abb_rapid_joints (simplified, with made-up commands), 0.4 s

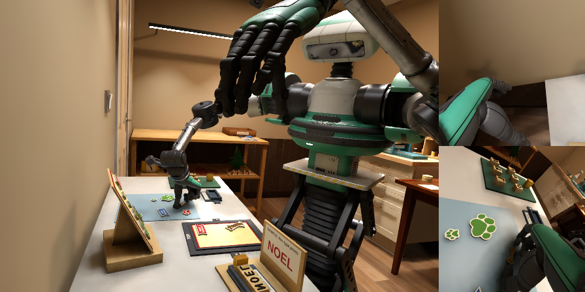R joints 63 59 -87 93 82 -105 -165, 347 -349 1, 0 0 -100, -93 -38 0, 25, tips 17 19 106, 16 75 107, 6 43 74, -10 40 66, -22 39 60. L joints 85 23 -45 73 45 -96 31, 632 150 379, 0 -1 -100, -100 0 0, 96, tips 15 12 123, 21 -106 124, 4 -106 125, -13 -107 122, -28 -104 102. Torso joints 331. Base. Camera 897 356 382, -70 -70 -17, -71 70 8
T_ROB_R: MoveAbsJ [63.5,58.8,-86.6,93.3,82.1,-105.5,-165.4], v10, fine, tool0;
T_ROB_R: g_MoveTo 25.2;
T_ROB_R: Set_thumb [16.5,18.9,106.4];
T_ROB_R: Set_index [16.3,74.8,107.5];
T_ROB_R: Set_middle [6.4,43.4,74.3];
T_ROB_R: Set_ring [-10.3,40.4,66.0];
T_ROB_R: Set_little [-21.8,38.6,59.8];
T_ROB_L: MoveAbsJ [84.9,22.8,-44.6,72.6,44.5,-96.0,30.7], v10, fine, tool0;
T_ROB_L: g_MoveTo 96.0;
T_ROB_L: Set_thumb [15.1,12.0,123.1];
T_ROB_L: Set_index [21.1,-105.7,124.2];
T_ROB_L: Set_middle [4.0,-106.2,125.3];
T_ROB_L: Set_ring [-12.5,-106.9,121.5];
T_ROB_L: Set_little [-28.1,-104.4,102.2];
Set_torso [330.6];
Set_base [0.0,0.0,0.0];

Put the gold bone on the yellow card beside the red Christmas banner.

T_ROB_R: g_MoveTo 16.1;
T_ROB_R: Set_thumb [16.5,23.8,106.4];
T_ROB_R: Set_index [16.8,65.7,107.5];
T_ROB_R: Set_middle [6.4,43.4,74.4];
T_ROB_R: Set_ring [-10.3,40.5,66.2];
T_ROB_R: Set_little [-21.5,38.6,59.8];
Set_base [0.0,0.1,0.0];
